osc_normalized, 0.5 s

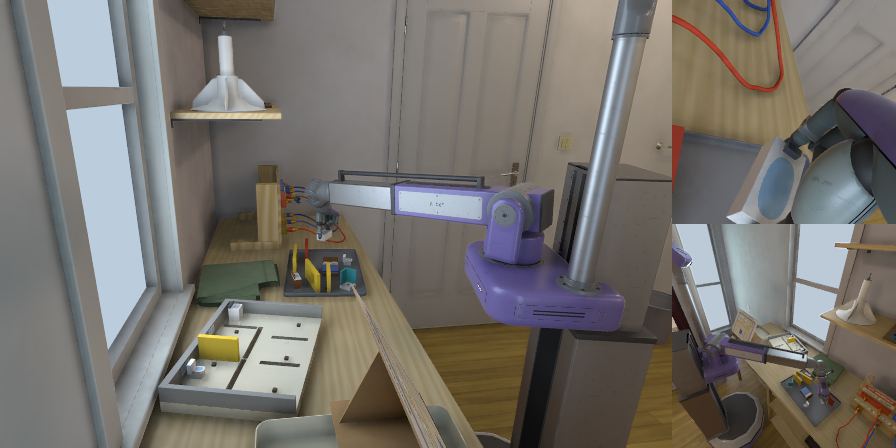R 607 -538 921, 0 0 -100, -34 -94 0, 40, tips 14 5 122, 15 87 123, 7 33 79, -8 30 71, -17 31 64. Base. Camera 424 1068 1471, 8 -95 -30, -100 -9 1

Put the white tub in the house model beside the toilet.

[0.141, 0.637, 0.056, -0.012, 0.002, 0.293, 0.45, 0.000, 0.000, 0.000, 0.000, 0.000, 0.000, 0.000, 0.000, 0.000, 0.000, 0.000, 0.000, 0.000, 0.000, 0.000, 0.000, 0.000, 0.000]
